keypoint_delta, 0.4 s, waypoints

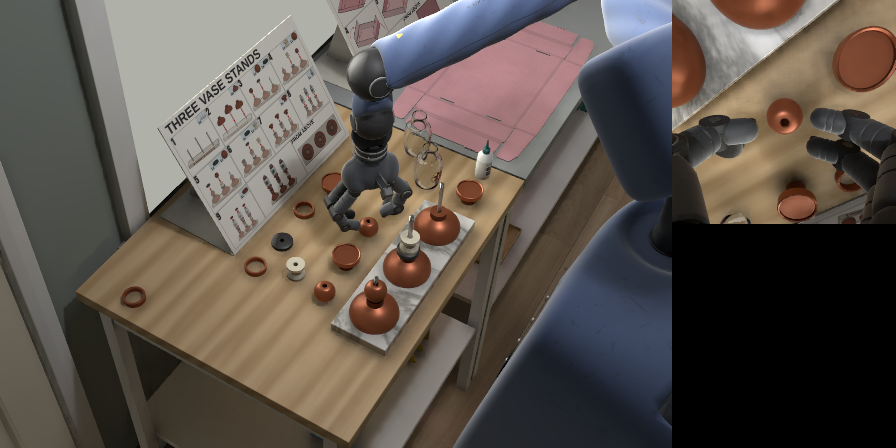R 73 1357 1241, 1 100 0, -94 0 -33, 46, tips 0 -36 159, 15 33 160, -15 33 160. Base. Camera 1399, 0 74 67, 100 -1 0

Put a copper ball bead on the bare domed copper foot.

R501531499504500501496500498t500499500i500501500m500500500 B500500500
